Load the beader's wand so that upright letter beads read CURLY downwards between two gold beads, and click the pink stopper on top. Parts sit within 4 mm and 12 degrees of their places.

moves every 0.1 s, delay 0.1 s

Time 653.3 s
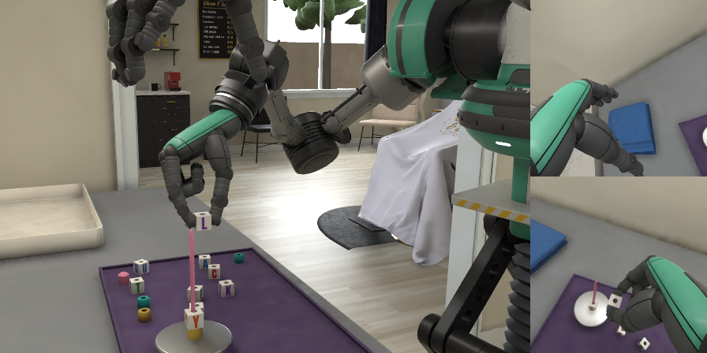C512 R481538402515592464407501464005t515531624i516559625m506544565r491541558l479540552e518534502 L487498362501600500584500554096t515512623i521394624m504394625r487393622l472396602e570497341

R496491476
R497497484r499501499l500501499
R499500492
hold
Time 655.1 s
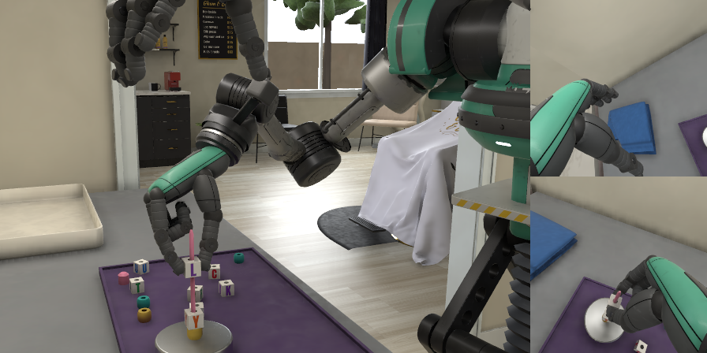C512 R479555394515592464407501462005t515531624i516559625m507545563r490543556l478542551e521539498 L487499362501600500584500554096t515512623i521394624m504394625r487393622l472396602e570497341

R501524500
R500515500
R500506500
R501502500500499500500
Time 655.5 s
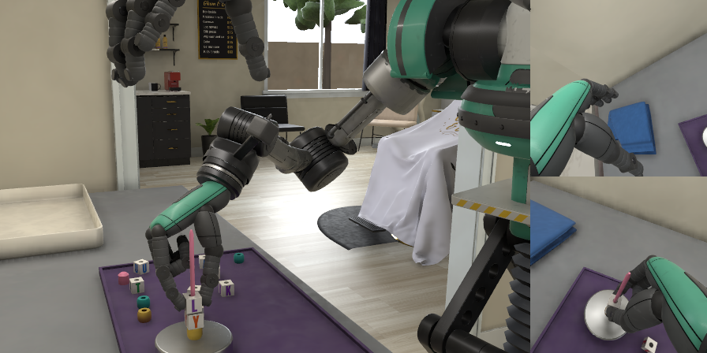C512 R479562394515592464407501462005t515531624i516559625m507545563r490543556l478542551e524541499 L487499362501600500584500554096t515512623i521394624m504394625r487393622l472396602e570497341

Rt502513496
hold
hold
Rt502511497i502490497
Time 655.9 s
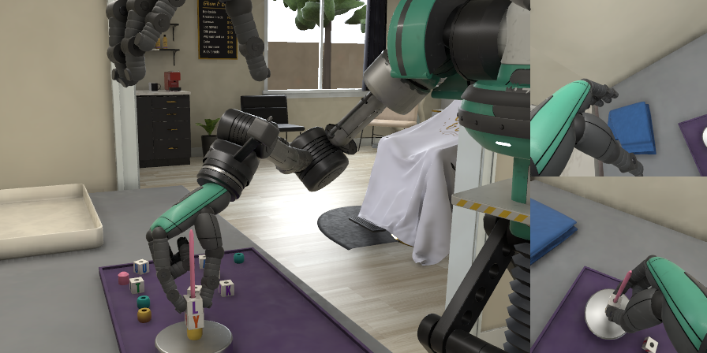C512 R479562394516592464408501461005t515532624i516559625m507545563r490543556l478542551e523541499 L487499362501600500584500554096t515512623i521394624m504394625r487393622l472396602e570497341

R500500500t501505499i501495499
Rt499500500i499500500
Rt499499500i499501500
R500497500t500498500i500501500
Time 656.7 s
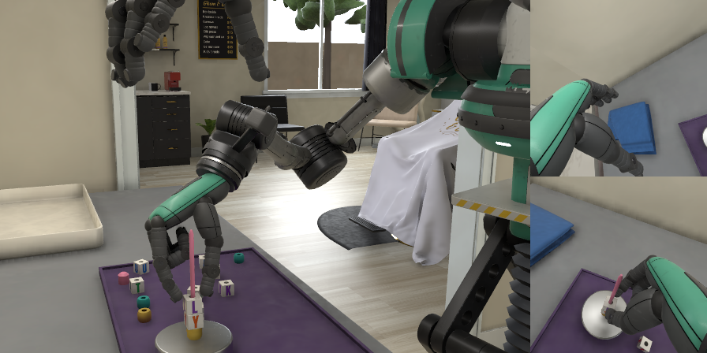C512 R478558398515592463407501464014t515525625i515566626m507544564r490543557l478541551e523539502 L487499361501600500584500554096t515512623i521394624m504394625r487393622l472396602e570497341

R496499535500515500500t500494500m500499508r500498507l500498505e510492527
R500507536500518501500r500500504
R502513534500518501500m500500506r500500504l500500502
R502517533501518500500m500500502r500500502l501500502
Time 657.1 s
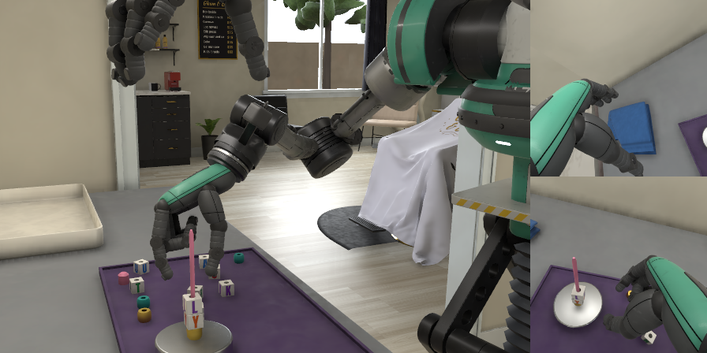C512 R477560413505592460401500488024t515520625i515574626m507543572r490541563l478539556e529537513 L487499362501600500584500554096t515512623i521394624m504394625r487393622l472396602e570497341

R502516533501518500500m500500502r500500502
R501515533500517500500r500500502
R501514532500516500500l500500502
R500511525501511500500r500499501
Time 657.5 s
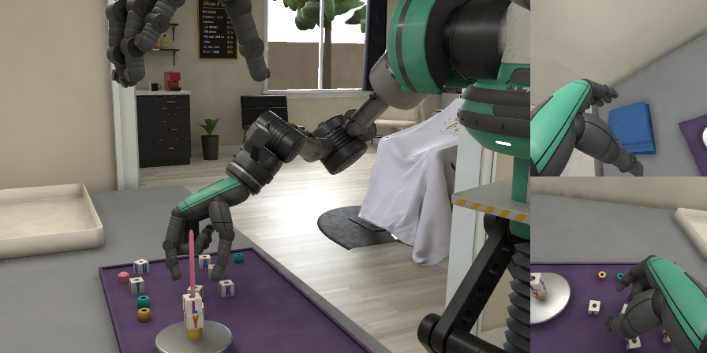C512 R477567427495592461401500513024t515519625i515574626m507543574r490541565l479539558e538536521 L487499362501600500584500554096t515512623i521394624m504394625r487393622l472396602e570497341

R500507517r500499501
R500504509500501500500
R500501502
hold
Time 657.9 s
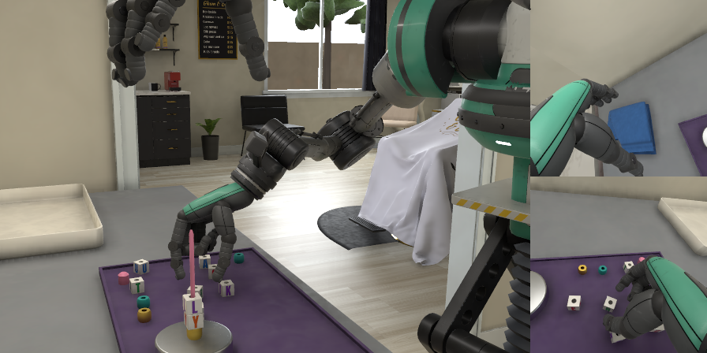C512 R476569432493592461402500518024t515519625i515574626m507543574r490540566l478539559e541535524 L487499362501600500584500554096t515512623i521394624m504394625r487393622l472396602e570497341

hold
R498504499501500500500t500504500i500495500
R495508498t500506500i500492500
R496511498
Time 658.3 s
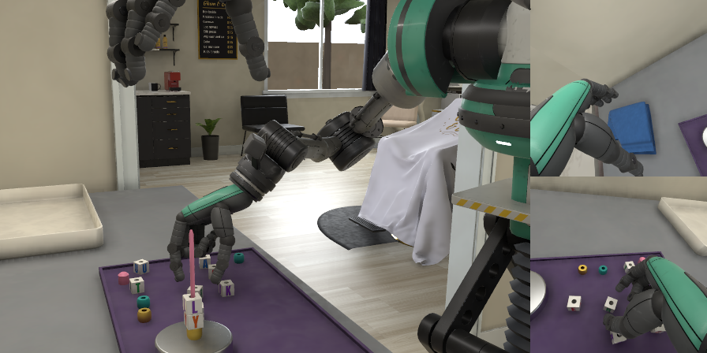C512 R475571431493592462402500518019t515522625i515570626m507543574r490540566l478539559e540536523 L487498362501600500584500554096t515512623i521394624m504394625r487393622l472396602e570497341

R498512499t500505500i501492500
R500510500t500505500i501492500
R500506500t500505500i501492500
Rt500505500i501492500
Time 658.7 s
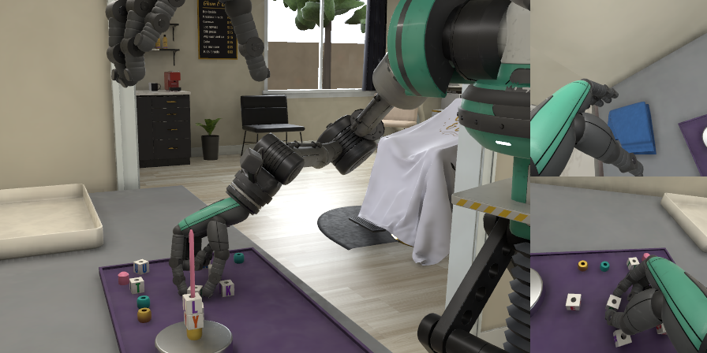C512 R475575431493592462402500518008t515528625i516561626m507543574r490540566l478539559e541537522 L487499362501600500584500554096t515512623i521394624m504394625r487393622l472396602e570497341

Rt500505500i501492500
Rt500504499i501494498
R500499500t500508497i501491496m500500498r500500498l500500498
R500493500t501513496i502488495m500500497r500500497l501500497e495496501
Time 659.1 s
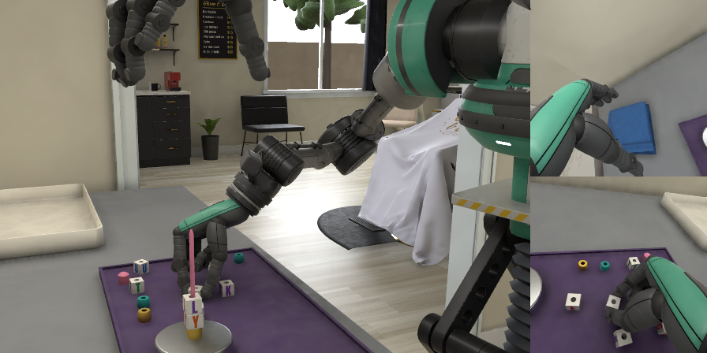C512 R475575431493592462402500518006t515529625i516557626m507543573r490540565l478539558e541537522 L487499362501600500584500554096t515512623i521394624m504394625r487393622l472396602e570497341

R500485499500499500500m500500497
R501474494500495500500m500500497r500500497l501501497
R501465488500491500500m500500497r500500497
R501462478500487499500m500500497l501501498
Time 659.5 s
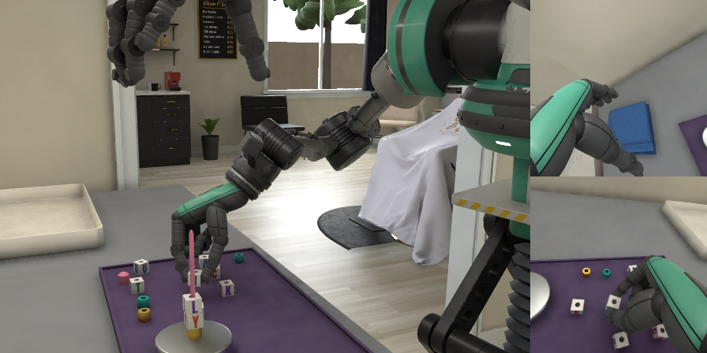C512 R475563427496592461400500508006t515529624i516557626m507543569r490540561l479540555e537534522 L487498362501600500584500554096t515512623i521394624m504394625r487393622l472396602e570497341

R502462470500483499500m500500497r500500497l500500498
R503463466500481500500
R503463466500482500500t502512497m500500497r500501497l500500498
R503463466500482500500
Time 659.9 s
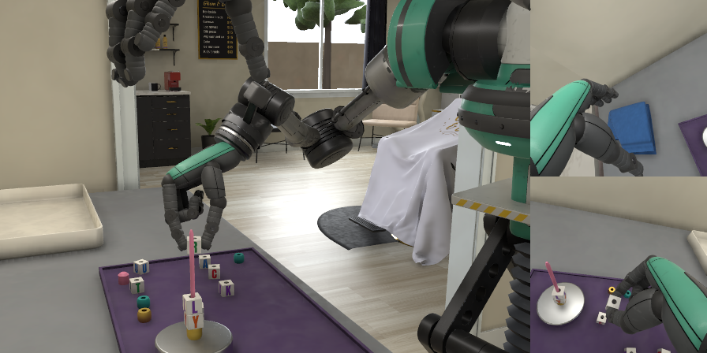C512 R477549415506592462401500485006t515529624i516557626m507543566r490540559l479540553e525533514 L487499362501600500584500554096t515512623i521394624m504394625r487393622l472396602e570497341

R503465464500482500500
R503472463499485500500m500501498r500501498l500501499
R503480465499489500500
R503490473500494500500
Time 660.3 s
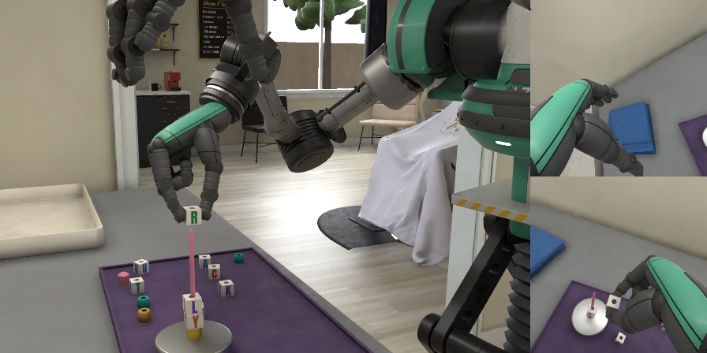C512 R479537400514592464407500463006t515529625i516557626m507544564r490542556l478541552e516533499 L487499362501600500584500554096t515512623i521394624m504394625r487393622l472396602e570497341

R503497481m500501499r499501499l500501499
R502500491
R501500498499500500500
hold
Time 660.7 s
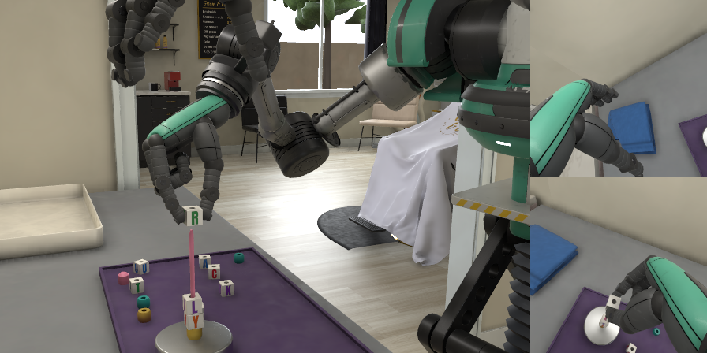C512 R479536394515592465408500461007t515529625i516557626m507545563r490542556l478542551e514533494 L487499361501600500584500554096t515512623i521394624m504394625r487393622l472396602e570497341

hold
R499502500500503500500
R498505500500506500500
R499509500
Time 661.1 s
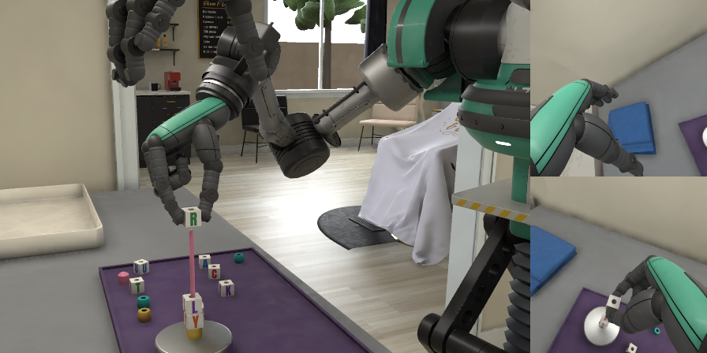C512 R479537395514592464406500465007t515529625i516557626m507545563r490542556l478542551e515534494 L487499362501600500584500554096t515512623i521394624m504394625r487393622l472396602e570497341

R500512500
R501519500
R500526500e507504509
R500532501
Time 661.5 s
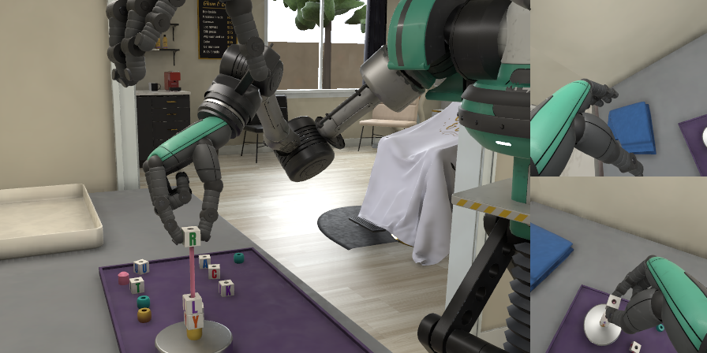C512 R479545394513592464406500466007t515529625i516557626m507545563r490542556l478542551e517536496 L487499362501600500584500554096t515512623i521394624m504394625r487393622l472396602e570497341

R500534501
R501528500
R501518500
R500508500
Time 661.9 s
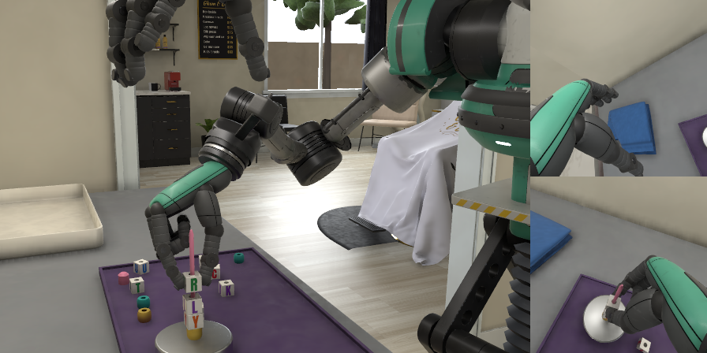C512 R479558395513592464406500466007t515529625i516557626m507545563r490542556l478542551e521538499 L487499362501600500584500554096t515512623i521394624m504394625r487393622l472396602e570497341

R500502500
hold
hold
Rt501506498i500494498
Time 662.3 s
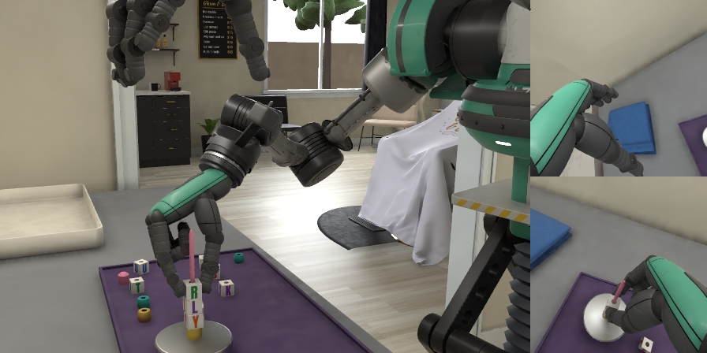C512 R479558395513592464406500466007t515529625i516557626m507545563r490542556l478542551e521538499 L487499362501600500584500554096t515512623i521394624m504394625r487393622l472396602e570497341

R500500500t501500500i500499500
Rt500499500i500501500
Rt500499500i501502500
R500497500t500498500i500502500
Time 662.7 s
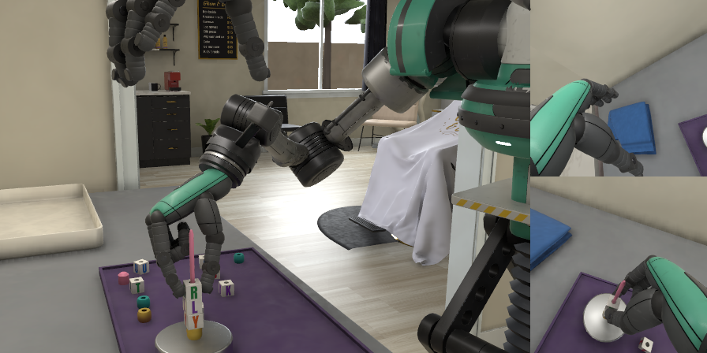C512 R479558395513592464406500466009t516528625i516559626m507545563r490542556l478542551e521538499 L487499362501600500584500554096t515512623i521394624m504394625r487393622l472396602e570497341

R500493501t500497500i500503500
R497488509t500493500i499511500m500498503r500500503l500499503
R493486519t500490500i499514500m500499503r500499503
R488490530500497500500t499494500m500499508r500498507l501498506
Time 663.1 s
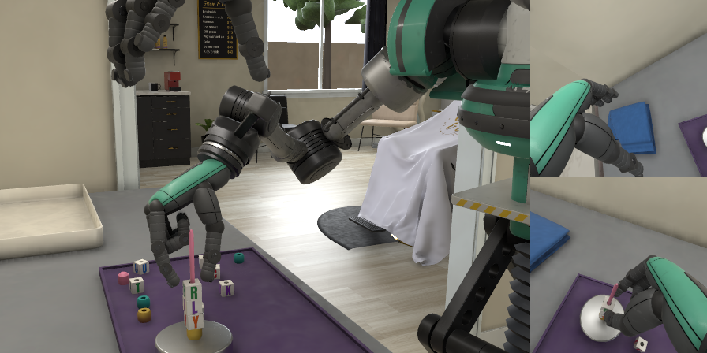C512 R477553400513592463406500466023t516519625i515571626m507544565r490542559l478541553e521536502 L487499361501600500584500554096t515512623i521394624m504394625r487393622l472396602e570497341

R483496539500493500500t499498500i499505499r500500504l501499504
R480504544500490499500t500501500m499500506r500499503l500500503
R478511545500488499500m499500504r500500502l500500502
R478514545500487500500r500500502
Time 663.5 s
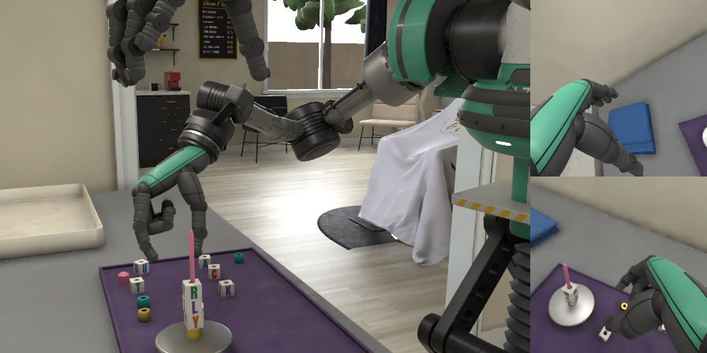C512 R468556419519592466412500452024t515519625i515574625m506543573r490541563l478540558e523527518 L487499362501600500584500554096t515512623i521394624m504394625r487393622l472396602e570497341

R478515545500487500500m500500502r500500502
R478515545500487500500r500500502l501500501
R478514545500487500500
R478515544500487500500
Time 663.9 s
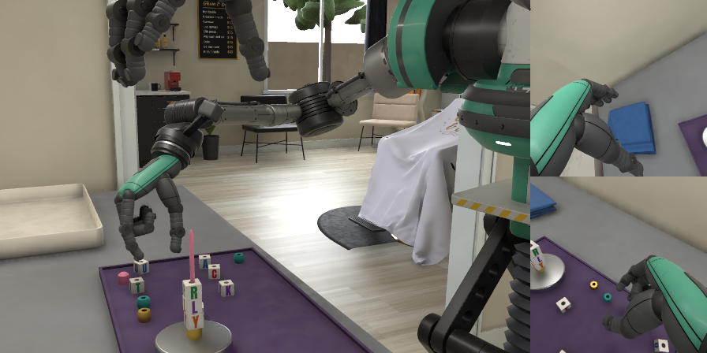C512 R459561436524592470422500438024t515519625i515574625m506543574r490541565l479540559e526519527 L487499362501600500584500554096t515512623i521394624m504394625r487393622l472396602e570497341

R479515543500487500500l500499501
R481514540500489500500
R485513534500492500500
R489510525501495500500
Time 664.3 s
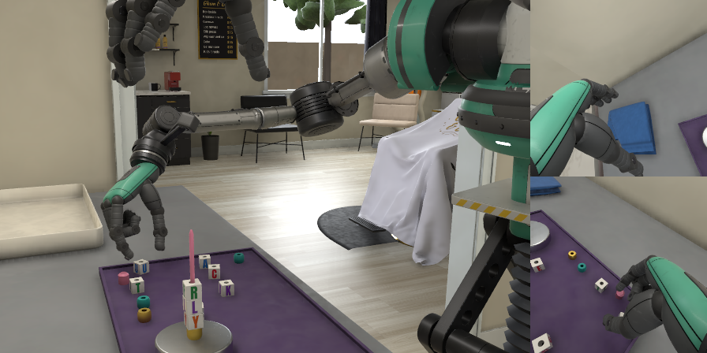C512 R451567453529592473432499426024t515519625i515574625m506543574r490541565l478539560e526520525 L487499362501600500584500554096t515512623i521394624m504394625r487393622l472396602e570497341

R493506516
R497503507
hold
hold
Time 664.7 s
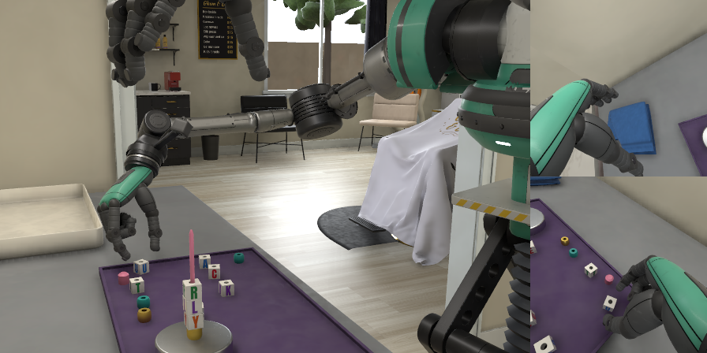C512 R449569457529592474434500425024t515519625i515574625m506543574r490541566l478539560e525521525 L487499362501600500584500554096t515512623i521394624m504394625r487393622l472396602e570497341

hold
R500503497t500506500i500495500
R500507494
R500510495
R500511497t500505500i500495500
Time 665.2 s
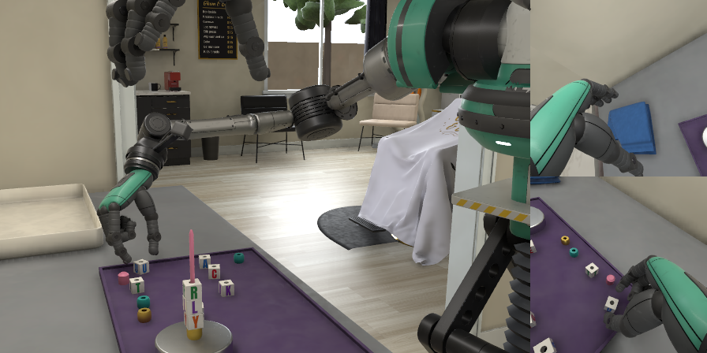C512 R449571456529592474434500425017t515524625i515571625m506543574r490541566l478539560e525522523 L487499362501600500584500554096t515512623i521394624m504394625r487393622l472396602e570497341

R500509499t500505500i500495500
R500506500t500505500i500495500
Rt499505500i500495500
Rt499505500i500495500
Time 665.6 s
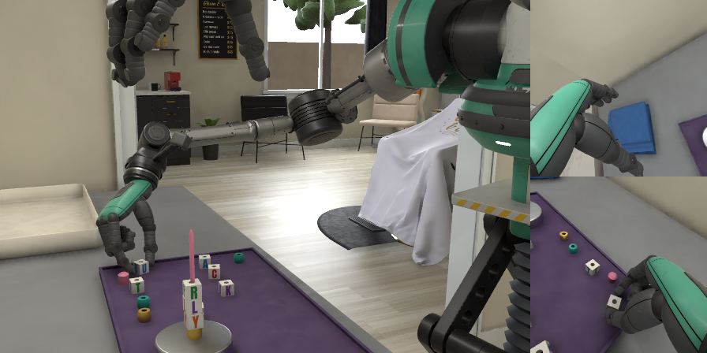C512 R449575455529592474434500425009t515530625i515566625m506543574r490541566l478539560e525524522 L487499362501600500584500554096t515512623i521394624m504394625r487393622l472396602e570497341

Rt500505500i501495500
R500499500t500503500i500497500
R500493500t501504498i501495498m500500499
R501485498t501509497i501491497m500500497r500500498l501501498
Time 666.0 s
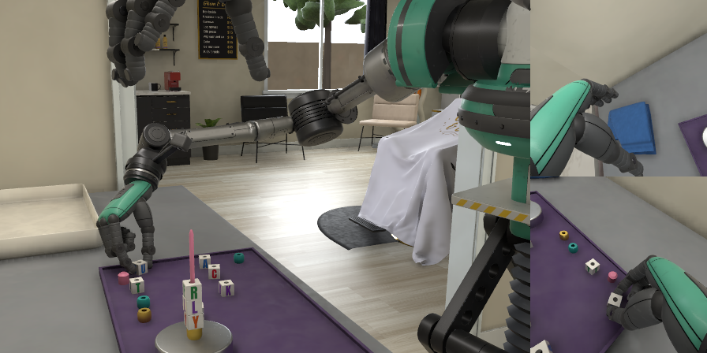C512 R449575455529592474434500425005t515533625i515563626m506544574r490541566l478539560e525523523 L487499362501600500584500554096t515512623i521394624m504394625r487393622l472396602e570497341

R505475492500502500500t501512496i502488496r500500497
R509468483500504500500i501490497m500500497l501501497
R514469471500506500500m500500497r500500497
R519473462499509500500m500500497r500500497l501500498
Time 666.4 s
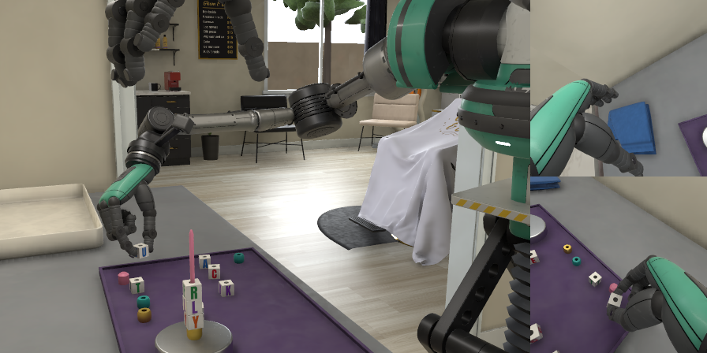C512 R452563450528592473431500428004t515533624i515561625m506544571r490541563l479540557e525518526 L487499362501600500584500554096t515512623i521394624m504394625r487393622l472396602e570497341

R521475458499510500500m500500497l500500498
R521474457500510500500m500500497r500500497l500500498
R521474457500511500500
R521474458499511500500i502490497m500500497r500501497l500501498
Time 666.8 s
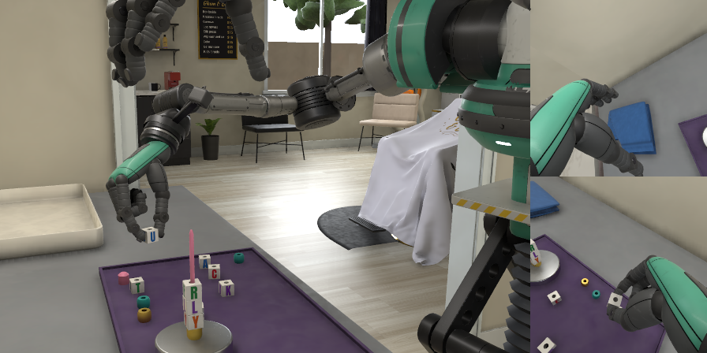C512 R462551430523592469420500440004t515533624i515561625m506544567r490541559l479540554e523516525 L487499362501600500584500554096t515512623i521394624m504394625r487393622l472396602e570497341

R521475458499511500500
R521475458499511500500m500500497r500501498l500501498
R521475457499511500500
R521477458500510500500
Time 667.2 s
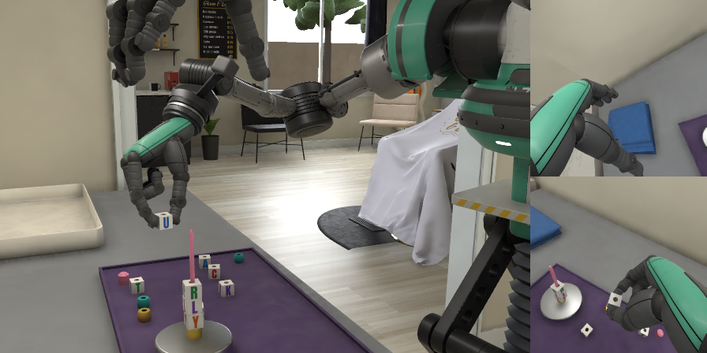C512 R470542414518592466412499452004t515533624i516561625m506544564r490542557l478541552e517522515 L487499362501600500584500554096t515512623i521394624m504394625r487393622l472396602e570497341

R520483460500507500500m500501499r500501499l500501499
R518489464500505500500
R513495473
R508499483
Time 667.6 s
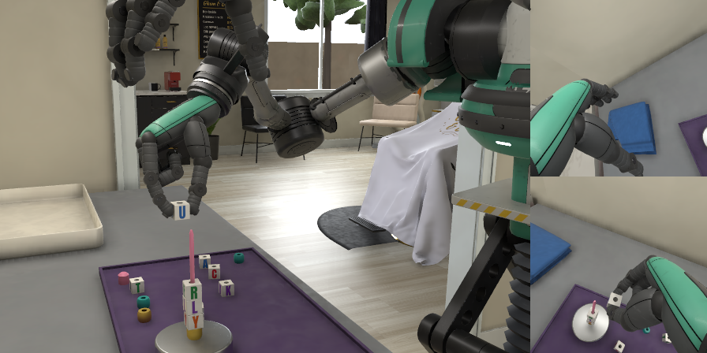C512 R478535398515592464408500461005t515533624i516561625m506545563r490542556l478542551e512528499 L487499361501600500584500554096t515512623i521394624m504394625r487393622l472396602e570497341

R504501492
hold
R501500500
hold
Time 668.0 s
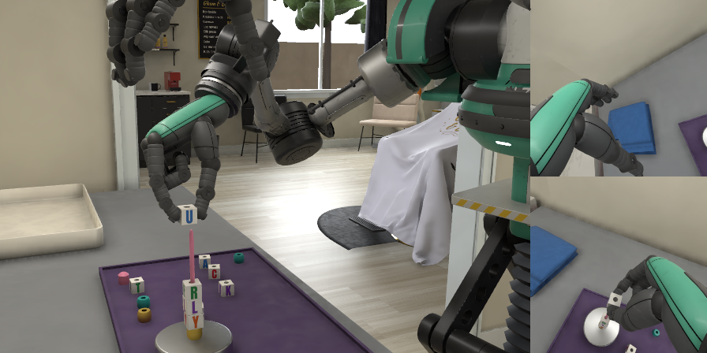C512 R479536394515592464408500461005t515533624i516561625m506545563r490542556l478542551e512528497 L487499362501600500584500554096t515512623i521394624m504394625r487393622l472396602e570497341

hold
hold
R502503501500503500500
R503507501500506500500t502512497
R503509500
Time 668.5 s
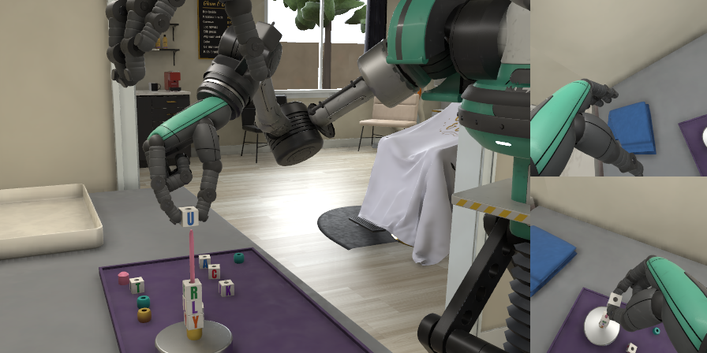C512 R480537395513592464406500465005t515533624i516562625m506545563r490542556l478542551e512529497 L487499362501600500584500554096t515512623i521394624m504394625r487393622l472396602e570497341

R501510500
R500514500
R500519501
R500525501
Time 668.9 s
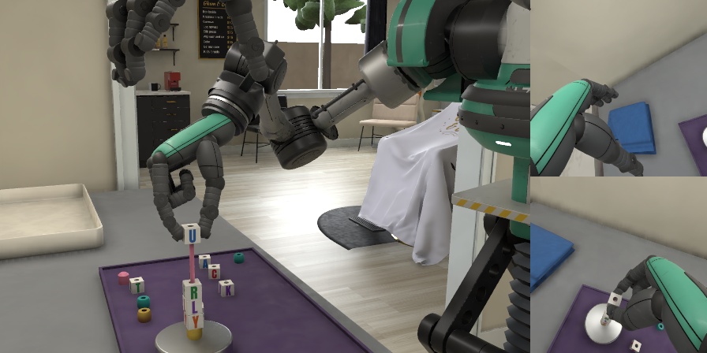C512 R480544395513592464406500466004t515534625i516562625m506545563r490542556l478542551e514531499 L487499362501600500584500554096t515512623i521394624m504394625r487393622l472396602e570497341

R501527500
R501522500
R501514500
R500506500
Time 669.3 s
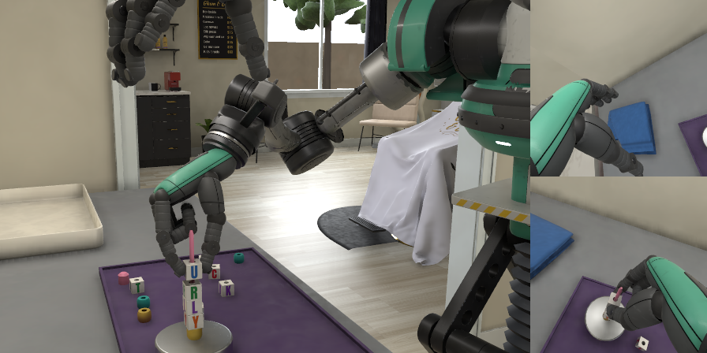C512 R480553395513592463406500466004t515534625i516562625m506545563r490542556l478542551e517533501 L487499362501600500584500554096t515512623i521394624m504394625r487393622l472396602e570497341

hold
hold
hold
R500500500t501506498i500494498
Rt500501500i500499500
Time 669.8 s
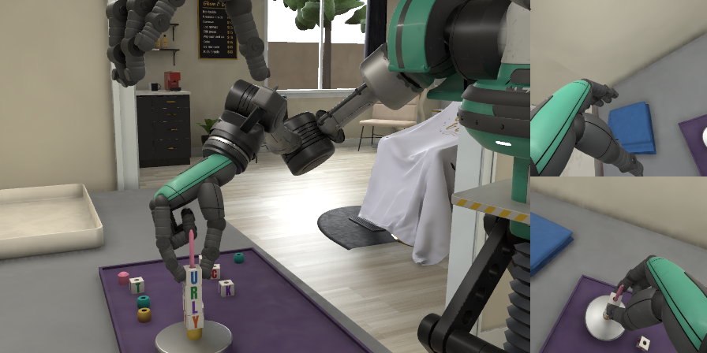C512 R480553395513592463406500466005t516533625i516562625m506545563r490542556l478542551e517534501 L487499362501600500584500554096t515512623i521394624m504394625r487393622l472396602e570497341

Rt500499500i500501500
Rt500498500i501501500
R500497500t500498500i500502500e497497501
R500492500t500497500i500503500e496495500
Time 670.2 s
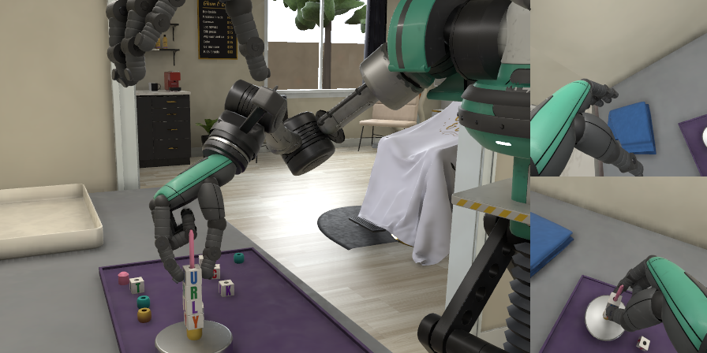C512 R480552395513592463406500466008t515531625i516564626m506545563r490542556l478542551e517533501 L487499362501600500584500554096t515512623i521394624m504394625r487393622l472396602e570497341

R500484500t500492500i500508500m500499504r500498502l500499501
R500475501500501500500t500489500i500510500m500498507r500498506l501498505
R500466504500502500500i499507500m500498508l500499503
R500462511500502500500m500500506l501499505
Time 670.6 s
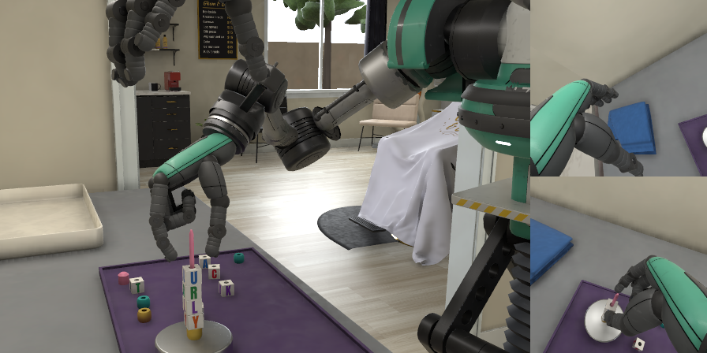C512 R480543395512592463405499468022t515521625i516573626m506543569r490540561l478540555e514530500 L487499362501600500584500554096t515512623i521394624m504394625r487393622l472396602e570497341

R501476526500503500500m500501504r500500502l501499504
R501496540500504499500m500501503r500500502
R501514546500505499500r500500502l500499502
R501523545500505500500r500500502
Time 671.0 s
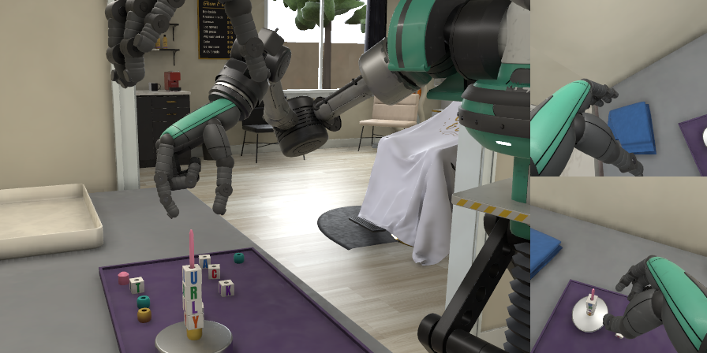C512 R480539410510592462404500473024t515520625i515574625m506544574r490540564l479539559e518525514 L487499362501600500584500554096t515512623i521394624m504394625r487393622l472396602e570497341

R502528543500505500500r500500502l500500501
R501528541500505500500e520453546
R501524534500504500500e514450535
R503520526500502499500e516476521
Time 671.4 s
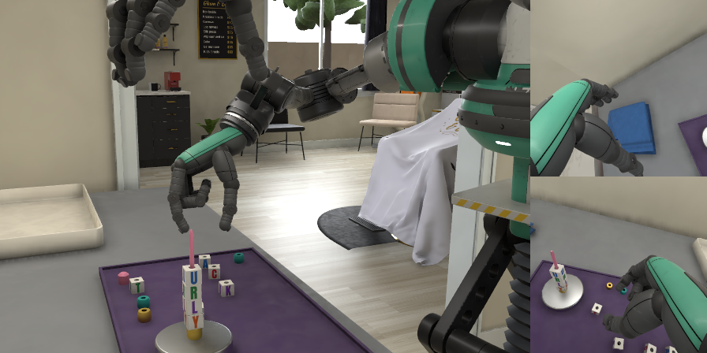C512 R480551427507592461402499480024t515520625i515574626m506544574r490540565l479539560e527508533 L487499362501600500584500554096t515512623i521394624m504394625r487393622l472396602e570497341

R503518523500502499500e525510512
R502521529501504500500e537528511
R501526537501505500500
R501528540501504500500
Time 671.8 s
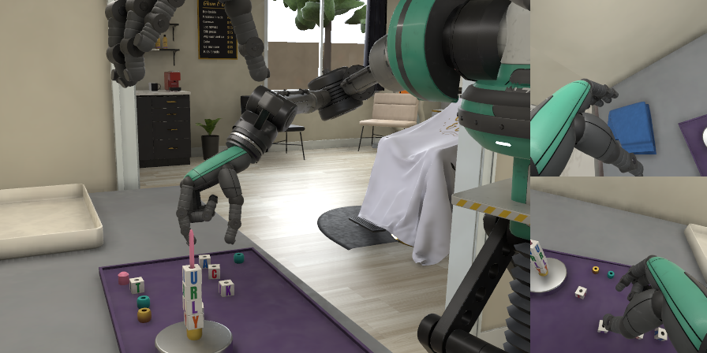C512 R480560439506592461401500485024t515520625i515574625m506544574r490540566l479539560e542515538 L487499361501600500584499554096t515512623i521394624m504394625r487393622l472396602e570497341

R501525536500503500500
R501519528500502500500
R501513519
R500507510
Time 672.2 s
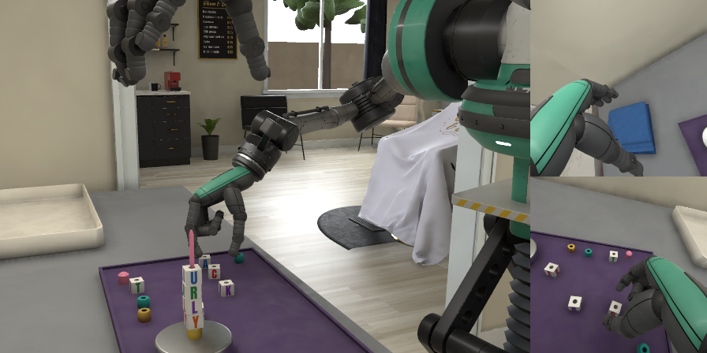C512 R481568452505592461401500488024t515520625i515574626m506544574r490540566l479539560e556518541 L487498362501600500584500554096t515512623i521394624m504394625r487393622l472396602e570497341

R500503503
hold
hold
Rt500502500i500499500
R498503498501500500500t500506500i500495500
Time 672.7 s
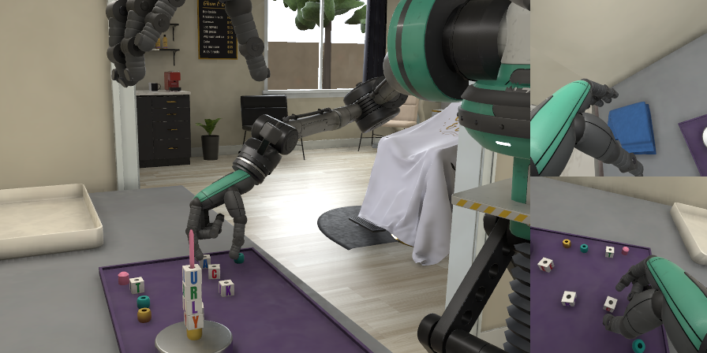C512 R481569453505592461401500488024t515520625i515574626m506544574r490540566l479539560e556518542 L487499362501600500584500554096t515512623i521394624m504394625r487393622l472396602e570497341

R496507496
R497511497t500506500i500494500
R499513498t500505500i500494500e496501499
R500510499t500505500i500494500
